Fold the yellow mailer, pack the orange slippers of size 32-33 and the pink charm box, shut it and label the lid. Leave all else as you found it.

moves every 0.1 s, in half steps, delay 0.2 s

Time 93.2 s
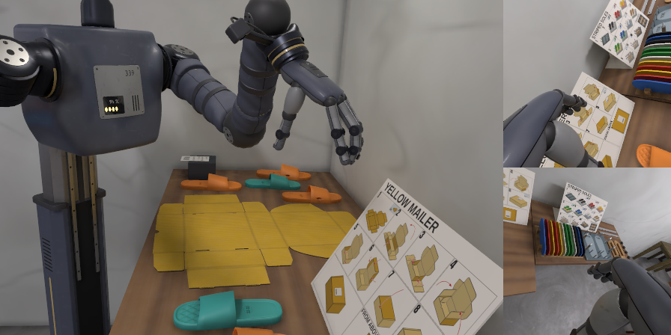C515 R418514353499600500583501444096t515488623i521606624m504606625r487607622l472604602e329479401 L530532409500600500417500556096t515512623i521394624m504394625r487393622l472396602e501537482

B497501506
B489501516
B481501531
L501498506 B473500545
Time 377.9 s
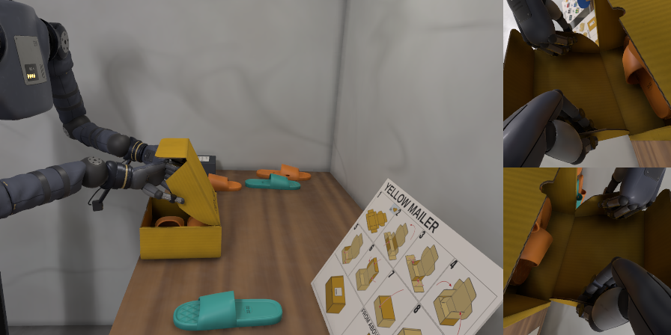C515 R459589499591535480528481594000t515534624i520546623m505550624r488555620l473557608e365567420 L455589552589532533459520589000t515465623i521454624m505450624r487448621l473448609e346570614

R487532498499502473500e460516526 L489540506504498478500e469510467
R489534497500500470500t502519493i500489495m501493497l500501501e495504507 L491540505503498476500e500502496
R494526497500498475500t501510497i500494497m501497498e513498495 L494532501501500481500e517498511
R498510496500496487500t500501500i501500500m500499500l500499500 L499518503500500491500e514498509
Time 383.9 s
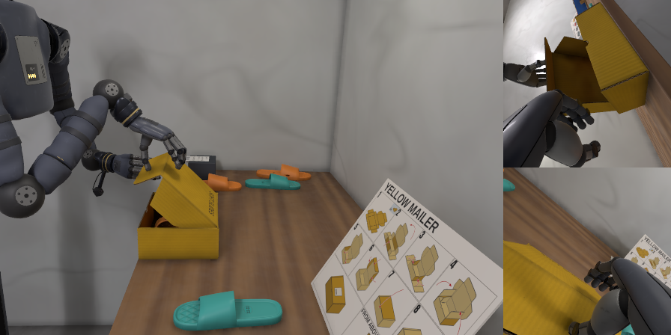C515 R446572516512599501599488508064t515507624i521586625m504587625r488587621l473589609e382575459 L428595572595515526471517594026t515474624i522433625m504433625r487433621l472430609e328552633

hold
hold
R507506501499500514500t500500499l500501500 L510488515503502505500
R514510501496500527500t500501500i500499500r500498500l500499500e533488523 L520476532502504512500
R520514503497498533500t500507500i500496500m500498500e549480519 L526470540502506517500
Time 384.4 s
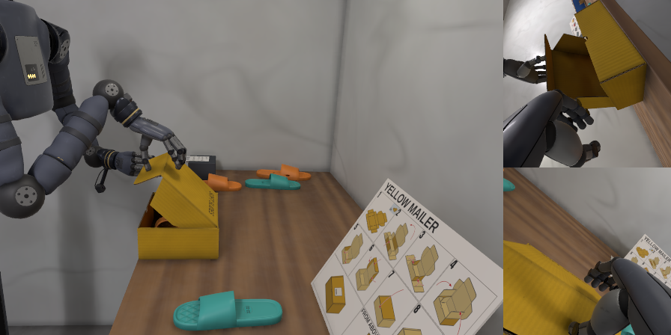C515 R446572516511599501599489508064t515507624i521586625m504587625r488587621l473589609e383575460 L429594574595516526471516594026t515474624i521433625m504433625r487433621l472430609e329548637

R517516502497498529500t500502500i500499500r500499500l500499500e549478506 L527470542503508519500
R506518499498500505500t500502500l500498500e522490474 L525470539502508517500
R494520497502502478500i500498500m500497500r500498500l499502499e490500444 L522474532502506512500
R485524497504500466500t501509500i500495500m500498500r500494500l499499498e464510438 L511484517502502508500
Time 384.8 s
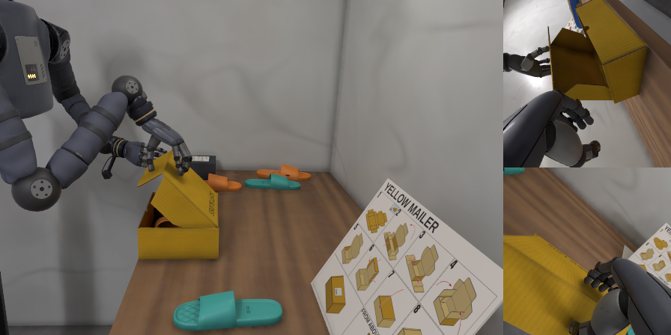C515 R448575517490600499599510509062t515508624i521584625m504585625r488585621l474584611e391571460 L435588583594527522475510596026t515474624i521433625m504433625r487433621l472430609e333537646

R485526497505500463500e451514443 L503492505
R486528499505500463500t500509500i500496500m500499500r500495500l499498498 L500498500500500500500
R486530499505500463500t500507500i500497500m500498500r500496500l499498499
R486530499504500466500t500507500i500496500m500497500r500496500l499497500
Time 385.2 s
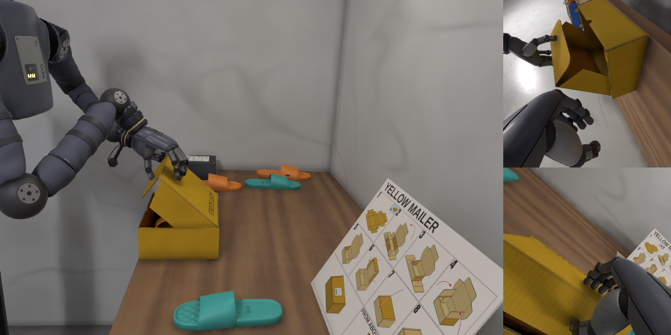C515 R446579516514599501599486508054t516513624i521580625m504583625r488580622l473581609e383574448 L437585586593532521476508597026t515474624i521433625m504433625r487433621l472430609e335534648

R486530499503500469500m500497500l500497500
R486532499503498471500t500506500i500496500m500497500r500497500l500497500
R483536498502498474500t500504500i500497500r500498500
R483536498504500473500t500501500i500499500m500501500r499500500l500501500
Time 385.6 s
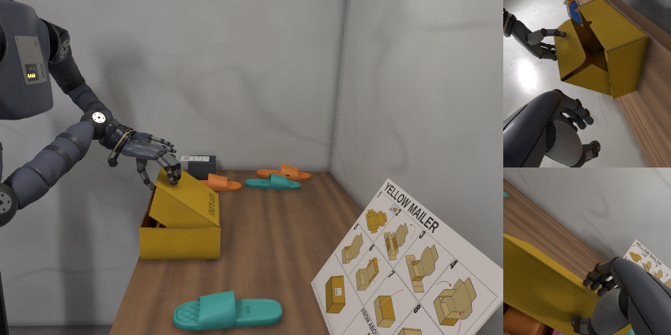C515 R444584516534594503594466508047t515517624i521578625m504580625r488576622l472578609e374575442 L437586586593531520476508597026t515474624i521433625m504433625r487433621l472430609e334534648

R486536499504500473500t500499500i500501500r500501500
R486536499502500474500m500501500e472498481
R487534498502500478500i500499500m500498500
R491524496501498497500t500499500i500501500m500499500r500501500l500502500
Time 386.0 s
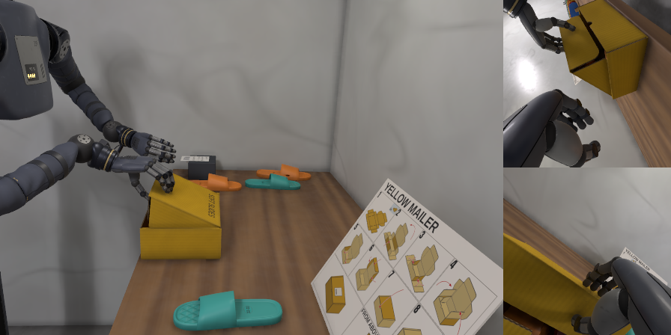C515 R442591516551586504585448507047t515517624i521578626m504580625r487576622l473578609e365575437 L437586586593531521476508597026t515474624i521433625m504433625r487433621l472430609e334534648

R492514493499498519500t500497500i500503500m500503500r500504500l500504500
R491510491497500529500t500492500i500508500m500508500r500510500l500509500
R489516492497500531500t500495500i500505500m500505500r500509500l500506500
R488522495497500531500t500492500i500509499m500508500r500509500l500506500
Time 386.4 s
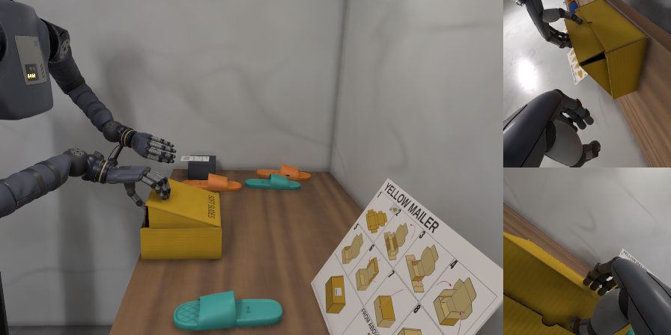C515 R440596515553585505584447508052t515514624i521581626m504581625r488578622l473580609e363574435 L437586586593531521476508597026t515474624i521433625m504433625r487433621l472430609e334534648

R487526498497500529500m500506500
R488530499497500524500i500505500m500505500
R493530499499500519500i500499500l500502499
R496526500499500512500i500497500m500499500
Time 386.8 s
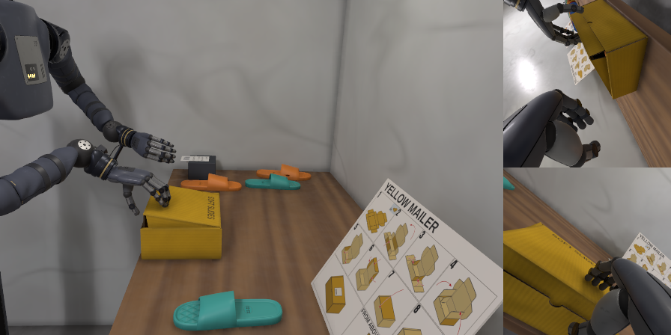C515 R436601514533594503594467509071t515506625i521591625m504592625r488590622l472589609e364575436 L437586586593531521476508597026t515474624i521433625m504433625r487433621l472430609e334534648

R497522499i500497500
Rm501496501l500499501 L500500500
Rm501495501
R500506500499500503500m501493501l500499500
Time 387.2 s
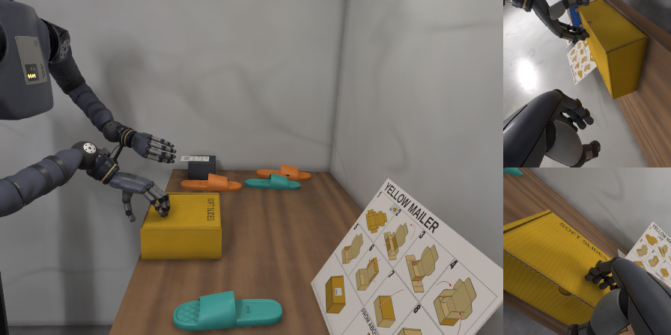C515 R435606514525597503596475509074t515504624i521590625m504595625r488590622l473591608e364575437 L437586586593531520476508597026t515474624i521433625m504433625r487433621l472430609e334534648

Rm500492500l500501500e508500498
Rm500492500l500502499
Rm500491500l500501500
R497502499m500490501l500501500 L500500500499502503500
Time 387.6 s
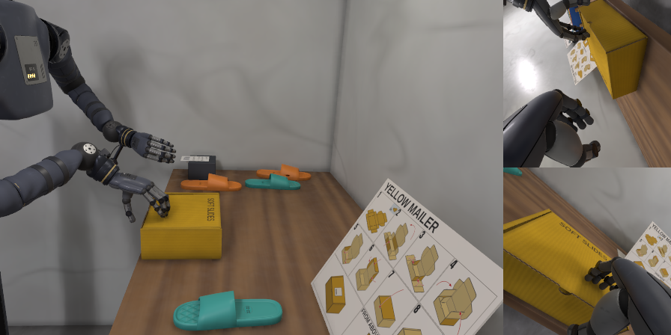C515 R435606514525597502596475509073t515504624i521590625m504594625r488590622l473591609e365575437 L437586586593531520476508597026t515474624i521433625m504433625r487433621l472430609e335534648

R497484499i500499501 L500496500496508514500
R499462498t500495500i500505501m500495501r500505500l500504498 L502492499490514524500
R507446496499496503500t500487499i500513500m500512500r500511500l500508496 L504490498487516530500
R511446492498490505500t500485498i500512499m500520499r500515500 L504490500485514531500
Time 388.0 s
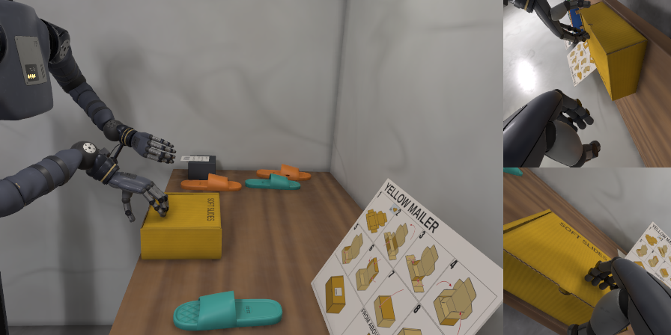C515 R434605514524597502597476509069t515504624i521590625m504587626r488590622l473592608e365575437 L437586586592535518478508597026t515474624i521433625m504433625r487433621l472430609e336532649

R516456484498480508500i500509498m500516499 L504490498483508532500
R519468481496472509500t500495499l499506497e548472458 L504490498481504533500
R523474479495470512500l499506497 L504490500480502531500
R523476479495468512500l499506497 L503492501479500532500
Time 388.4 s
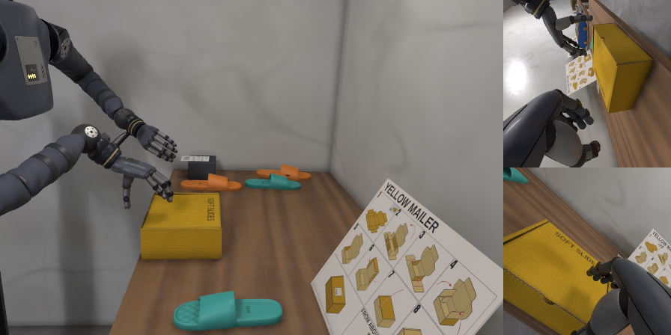C515 R436594512521598503596479517096t515490623i521603625m504604625r487605622l473596606e370573435 L437585585582557504485515598026t515474624i521433625m504433625r487433621l472430609e342522654

R523476479495468512500l499506497 L502492504479498532500
R523476479495468512500 L503494505478496530500
R523476479495470512500 L503496505478496530500
R521476480495470512500 L501496506478494530500
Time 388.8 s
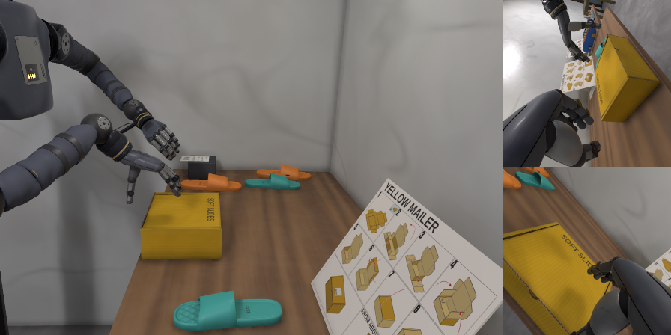C515 R441589507512599502591488540096t515488623i521605624m504606625r488606622l473602604e381566425 L437583585566575494480525595026t515474624i521433625m504433625r487433621l472430609e348515656

R521478480497472511500 L502494508478494530500
R517482482497476511500 L500496509477494528500
R510488490499486507500 L499498514478492526500
L496498522475492525500
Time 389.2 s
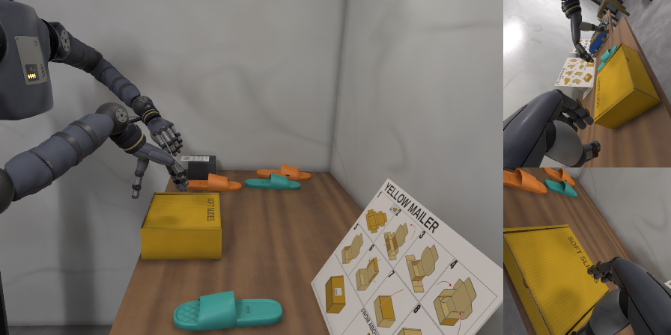C515 R445584503503600500580497559096t515488623i521605624m504606625r488606622l472604602e390557418 L437583586548586483469534589026t515474624i521433625m504433625r487433621l472430609e350513656

L494500535471494522500
L490502544468494517500
L487504552468490513500
L486506558468486508500e474504498
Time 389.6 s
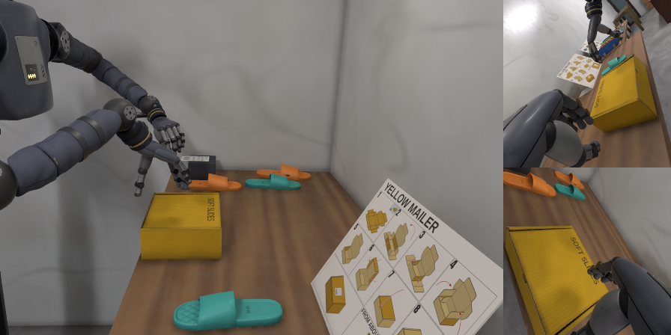C515 R446582501500600500576500564096t515488623i521605624m504606625r488606622l472604602e392555417 L435582590532589468458544579026t515474624i521433625m504433625r487433621l472430609e349513656

L482508564468482504500
L480510568469478501500
L479510570473474496500
L477510571477472494500
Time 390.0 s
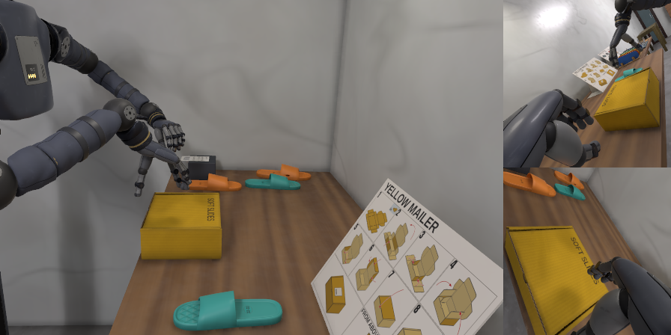C515 R446583501500600500577500564096t515488623i521605624m504606625r488606622l472604602e392555417 L432583602530581450447558562026t515474624i521433625m504433625r487433621l472430609e344514656

L477512571482470492500
L477512571486468491500
L475512571490466490500
L474512573493464488500
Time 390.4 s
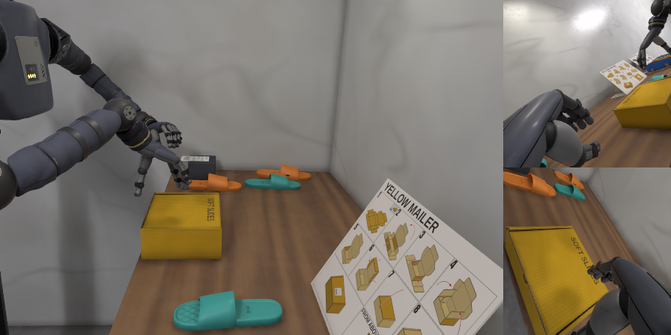C515 R446583501500600500577500564096t515488623i521605624m504606625r488606622l472604602e392555417 L428585617544570444440569539026t515474624i521433625m504433625r487433621l472430609e337516655

L475512571497464486500
L475510568499464485500
L477510562501466486500
L480510561504468486500
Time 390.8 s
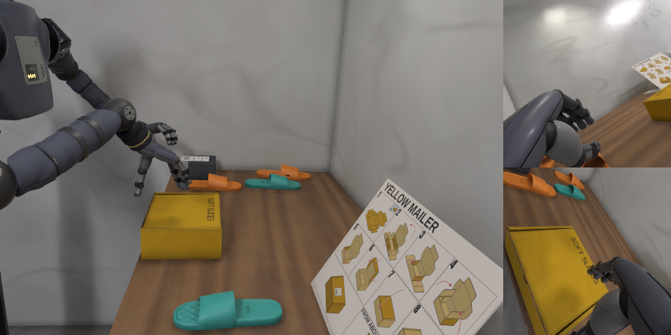C515 R446583501500600500577500564096t515488623i521605624m504606625r488606622l472604602e392555417 L424587634564562455439577519026t515474624i521433625m504433625r487433621l472430609e326522651

L480510561506466485500
L479510562508464485500
L480512559508464485500
L481510558509466484500
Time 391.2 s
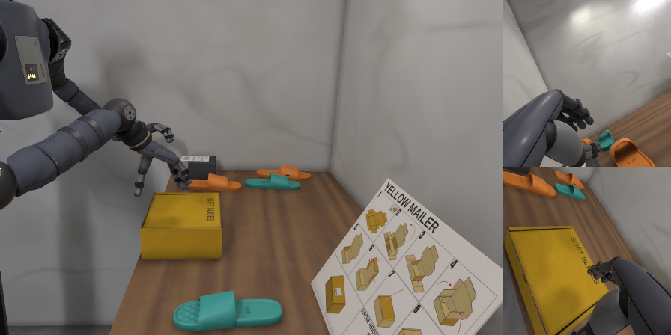C515 R446583501500600500577500564096t515488623i521605624m504606625r488606622l472604602e392555417 L420589648579555474444583506026t515474624i521433625m504433625r487433621l472430609e316530644

L484508554509468484500
L488512545509472486500
L503532526507482492500
L516552509
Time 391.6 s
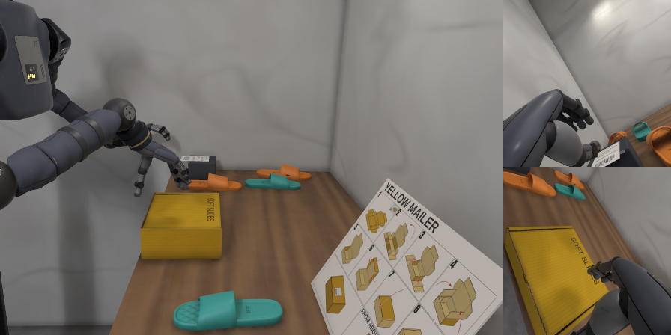C515 R446583501500600500577500564096t515488623i521605624m504606625r488606622l472604602e392555417 L416591663590544501456590497026t515474624i521433625m504433625r487433621l472430609e312543633

L522558502
L516550500
L509528500
hold
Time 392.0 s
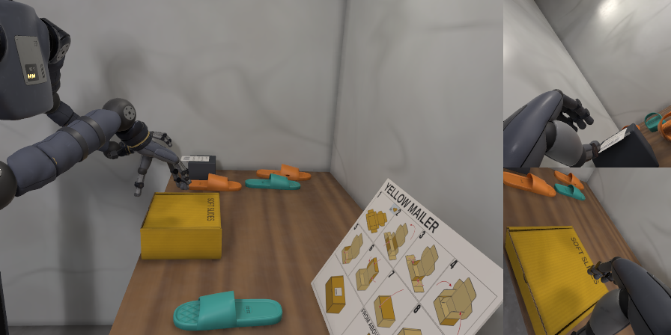C515 R446583501500600500577500564096t515488623i521605624m504606625r488606622l472604602e392555417 L419600666590542507458591497026t515474624i521433625m504433625r487433621l472430609e318550631

hold
hold
hold
hold
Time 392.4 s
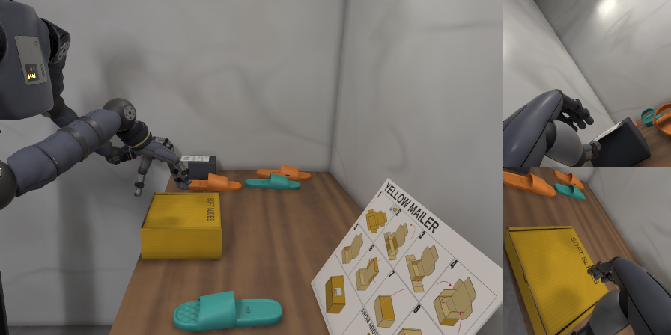C515 R446583501500600500577500564096t515488623i521605624m504606625r488606622l472604602e392555417 L420603666590542507458591497026t515474624i521433625m504433625r487433621l472430609e321552630

L500500500
hold
hold
hold
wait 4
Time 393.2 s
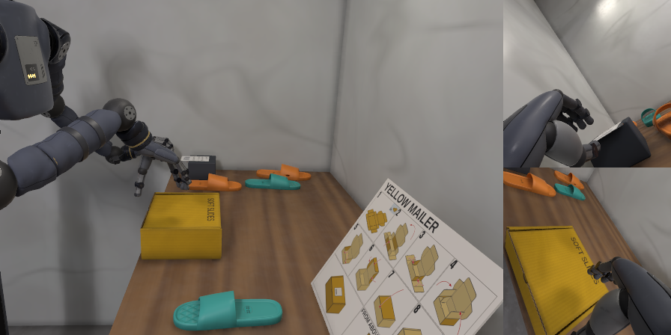C515 R446583501500600500577500564096t515488623i521605624m504606625r488606622l472604602e392555417 L420603666590542507458591497026t515474624i521433625m504433625r487433621l472430609e321552630

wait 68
L520512507
L539522513
L545520512
L542514507
L539506504
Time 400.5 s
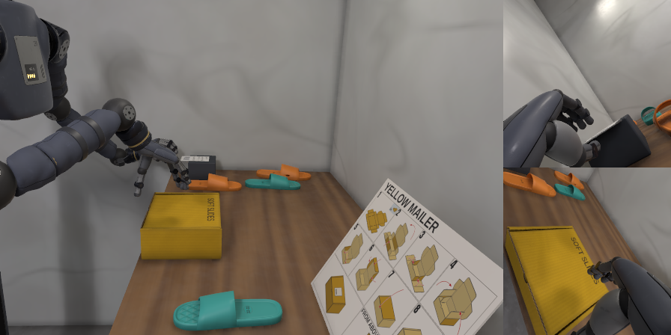C515 R446583501500600500577500564096t515488623i521605624m504606625r488606622l472604602e392555417 L426606668590542507458591497026t515474624i521433625m504433625r487433621l472430609e329556630

L533504503
L520502503
hold
L500500500
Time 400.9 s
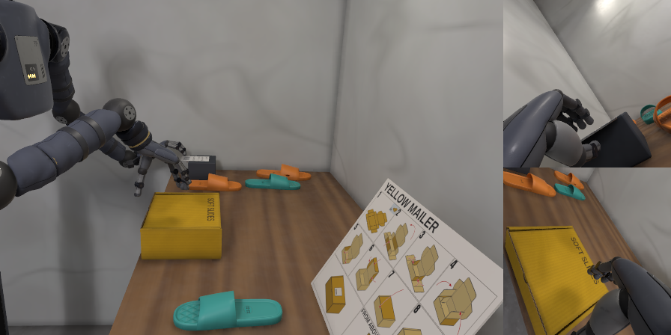C515 R446583501500600500577500564096t515488623i521605624m504606625r488606622l472604602e392555417 L433607669590542507458591497026t515474624i521433625m504433625r487433621l472430609e336558630

Lt500497500i500504500m500503500r500503500l500505500
Lt500496500i500505500m500504500r500504500
Lt500496500i500505500m500504500r500504500l500506500
Lt500496500i500505500m500504500r500504500l500506500
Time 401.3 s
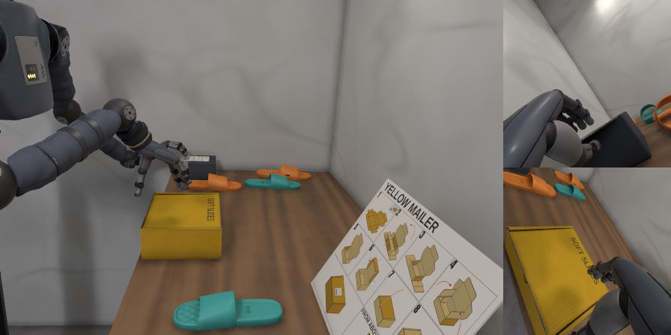C515 R446583501500600500577500564096t515488623i521605624m504606625r488606622l472604602e392555417 L433608669590542507458591497023t515472624i521435625m504434625r487434621l472433610e336558630

Lt500497500i500505500m500504500r500504500l500506500
Lt500497500i500506500m500504500r500504500l500506500
Lt500496500i500506500m500504500r500504500l500506500
Lt500496500i500506500m500504500r500504500l500506500
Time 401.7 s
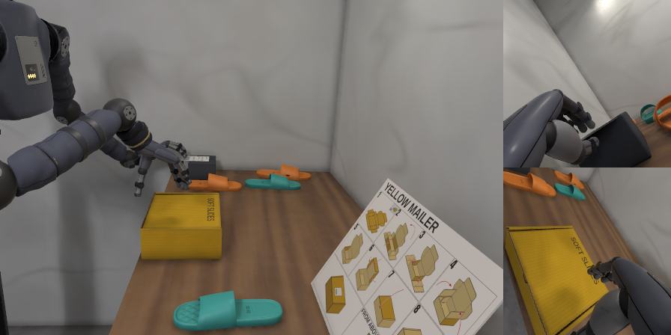C515 R446583501500600500577500564096t515488623i521605624m504606625r488606622l472604602e392555417 L433608669590542507458591497012t515468624i521442626m504439625r487439621l472440610e336558630

Lt500496500i500505499m500504500r500505500
Lt500496500i500501499m500504500r500505500
Lt500496500m500504500r500505500
Lt500496500m500504500
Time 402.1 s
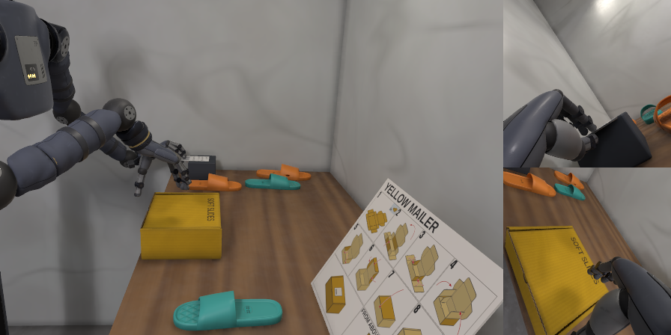C515 R446583501500600500577500564096t515488623i521605624m504606625r488606622l472604602e392555417 L433607669590542507458591497003t515463624i521446626m504444625r487445621l472447610e336558630

Lt500495500m500499500
Lt500496498i500503499m500501499l500502500
Lt501491496i500505498m500503498r501502499
Lt501486494i500508497m500505497r501503499
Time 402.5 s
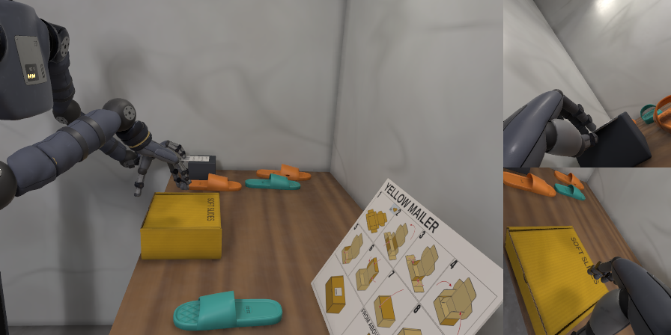C515 R446583501500600500577500564096t515488623i521605624m504606625r488606622l472604602e392555417 L433607669590542507458591497001t515461625i521445625m504445626r487448622l472447610e336558630

L500498500m500505498
L492490498
L483478498
L474466498t501488496
